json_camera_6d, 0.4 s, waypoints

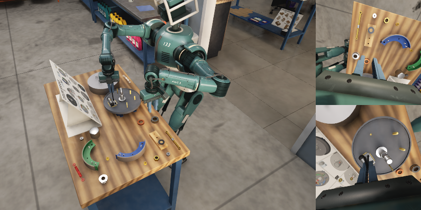R -276 -88 1310, 0 75 66, 99 -10 11, 4. L -26 18 1092, -1 74 68, -86 34 -38, 22. Base. Camera 947, 1 -75 -67
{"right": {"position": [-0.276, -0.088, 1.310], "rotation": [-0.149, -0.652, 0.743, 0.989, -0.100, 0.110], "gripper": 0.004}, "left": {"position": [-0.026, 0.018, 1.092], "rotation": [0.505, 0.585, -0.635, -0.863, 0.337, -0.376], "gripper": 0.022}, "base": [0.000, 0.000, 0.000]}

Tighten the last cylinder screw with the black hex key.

{"right": {"position": [-0.278, -0.087, 1.312], "rotation": [0.730, -0.450, 0.515, 0.684, 0.484, -0.546], "gripper": 0.000}, "left": {"position": [-0.027, 0.018, 1.092], "rotation": [0.506, 0.597, -0.623, -0.863, 0.339, -0.376], "gripper": 0.022}, "base": [-0.001, 0.000, 0.000]}
